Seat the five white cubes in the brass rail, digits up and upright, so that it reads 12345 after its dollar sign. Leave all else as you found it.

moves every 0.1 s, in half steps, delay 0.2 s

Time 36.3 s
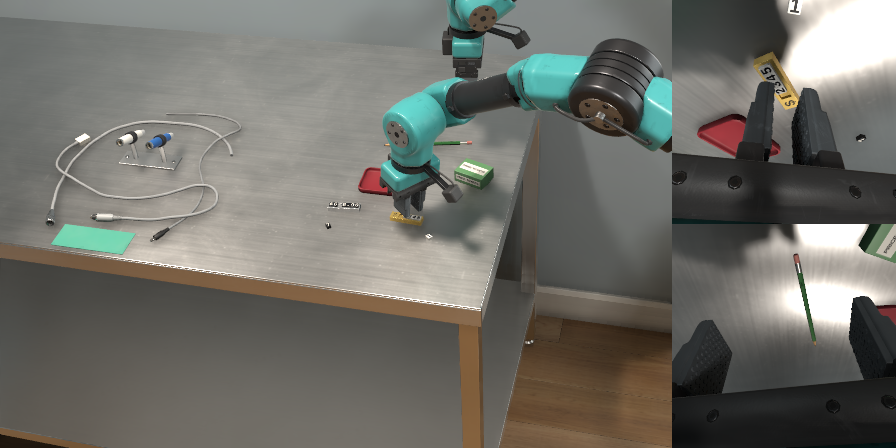C540 R536799703500600501485501401094 L502825641493599509412498453018

L526500481504594496500
L524502481505592495500
L524508481507592495500
L522512483509586495500
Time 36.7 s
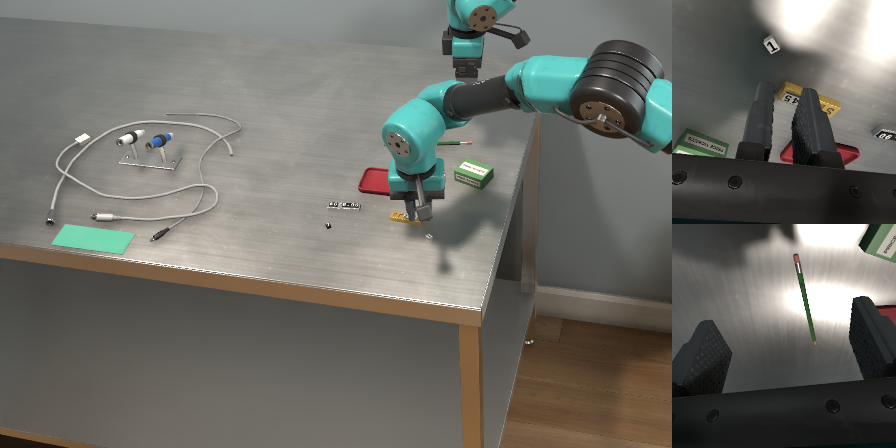C540 R536799703500600501485501401094 L508826637505599511402502520018

L518516486509570495500
L513516490508548497500
L507514495506526497500
L502510498502510500500
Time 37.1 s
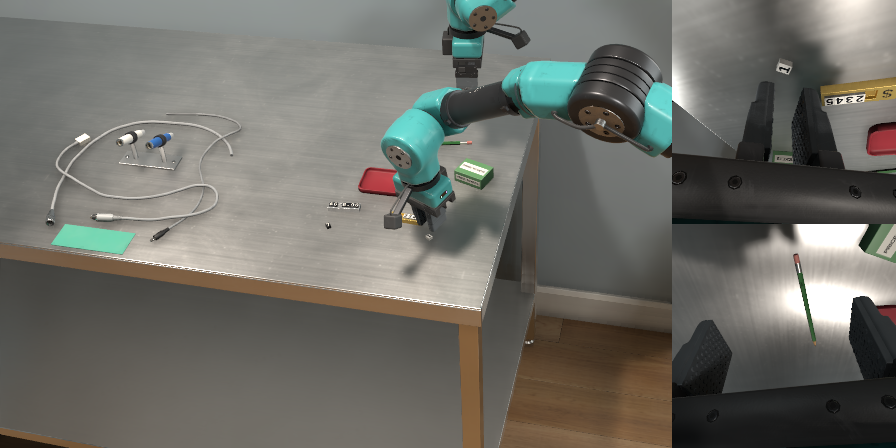C540 R536799703500600501485501401094 L513828633516598511433502574018

hold
L500500500500500500500
hold
hold
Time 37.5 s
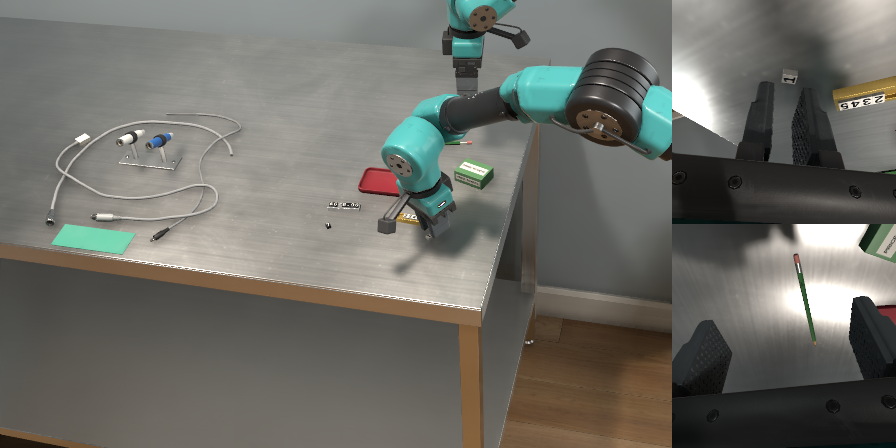C540 R536799703500600501485501401094 L514830633518598511443501582018

L500506500
L500510500500502500500
L500512500
L500508500
hold
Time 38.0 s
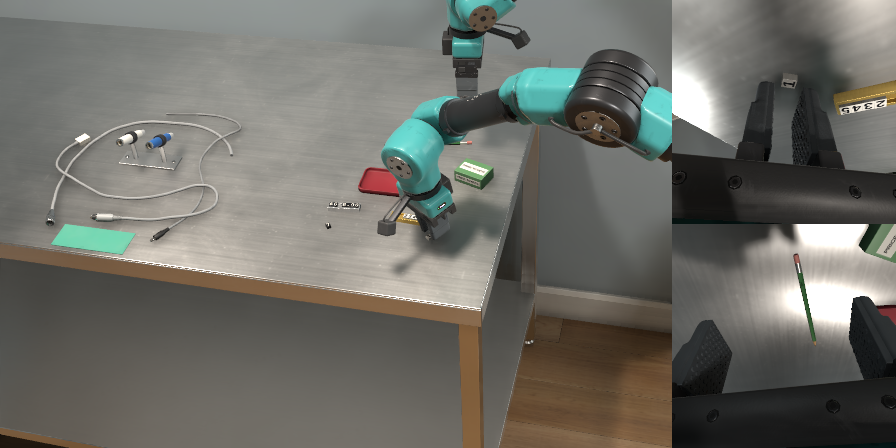C540 R536799703500600501485501401094 L514832633518598511444501583018

hold
L500500500500500500497
hold
L500500500500500500497
L500500500500500500497
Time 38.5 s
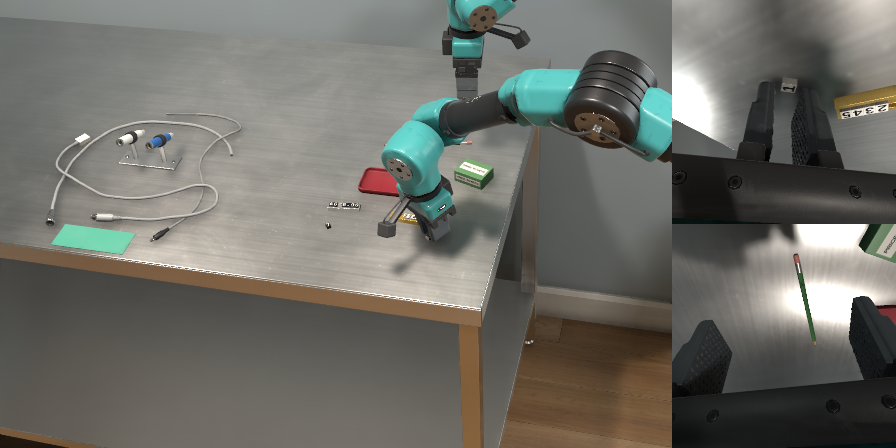C540 R536799703500600501485501401094 L514832633518598511444501583015

hold
L500500500500500500497
hold
L500500500500500500497
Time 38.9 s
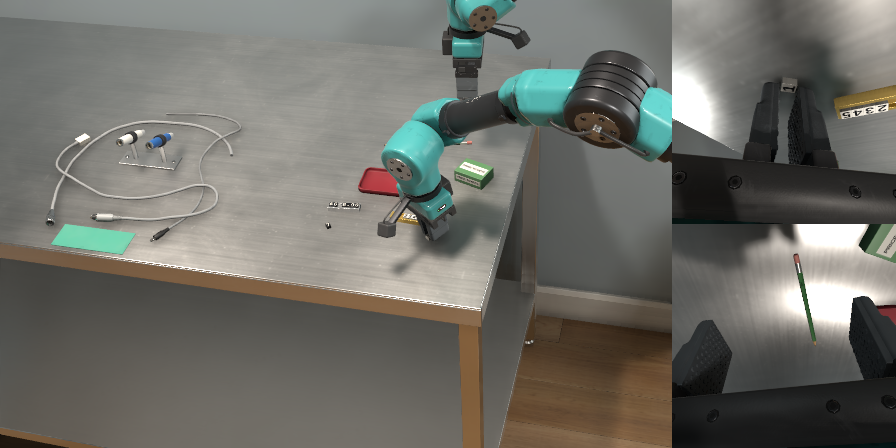C540 R536799703500600501485501401094 L514832633518598511444501583010

hold
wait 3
L500494500
L500484500500498500500
L496476502498488500497
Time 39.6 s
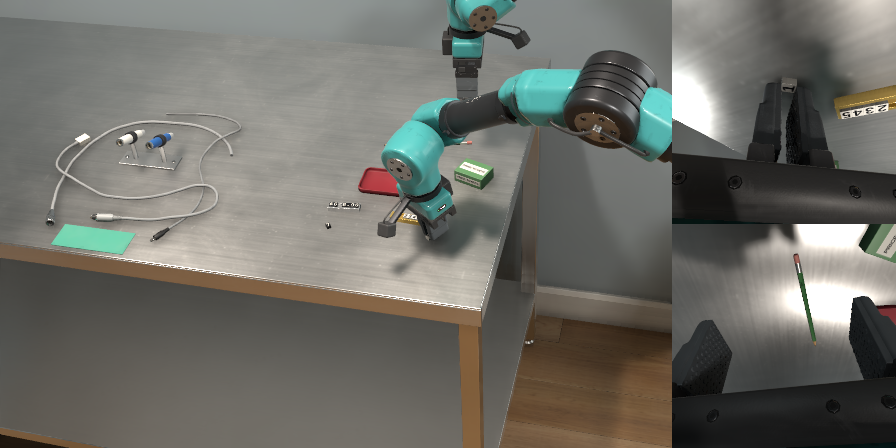C540 R536799703500600501485501401094 L514832633518598511444501583009

L493472505496476500500
L495482505498482500500
hold
hold
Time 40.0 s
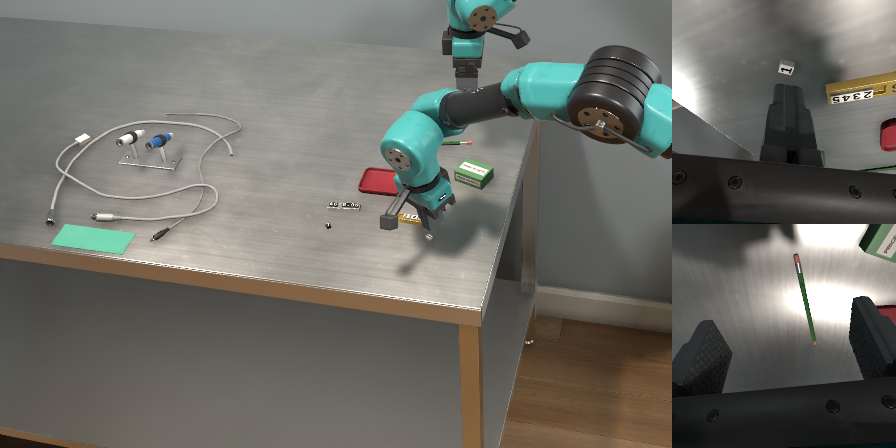C540 R536799703500600501485501401094 L513827633516598512435502576000

L502500500500504500518
L502502498502508500500
L504506498502512500500
L506512497502514500500
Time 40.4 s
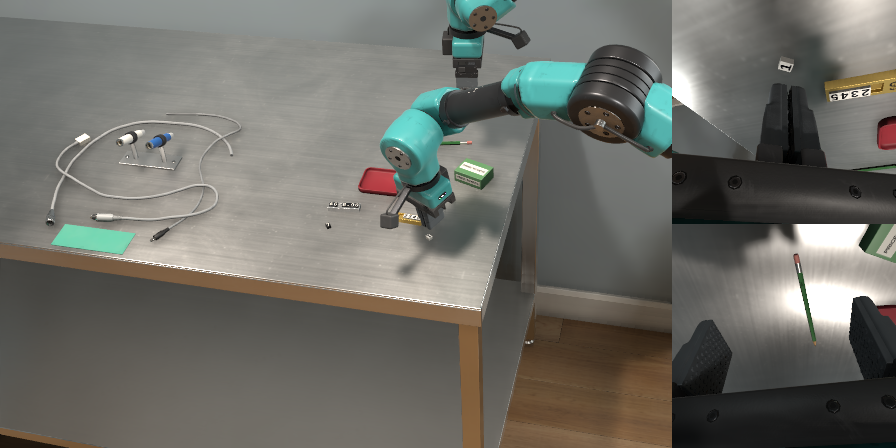C540 R536799703500600501485501401094 L513827633517598512436502577006

L504514498502512500500
L500514498
L500508500500502500500
hold
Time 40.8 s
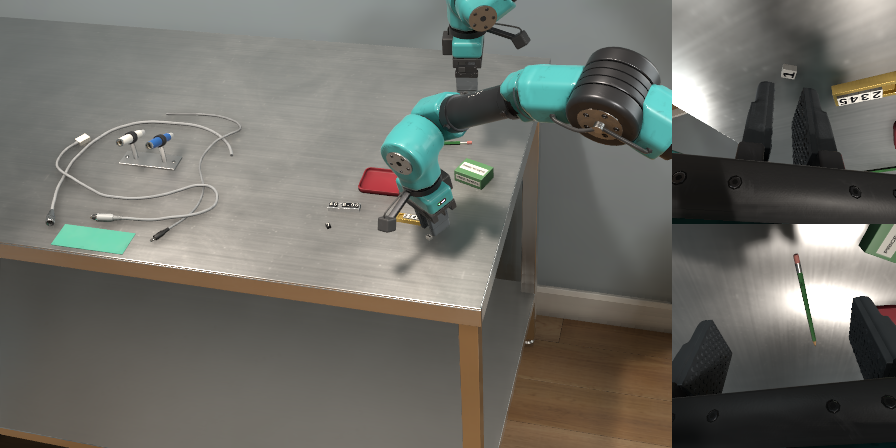C540 R536799703500600501485501401094 L514830633518598512443501582018

L500500500
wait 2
L500506498500502500500
L500510498
L500512500500502500500
L500508500
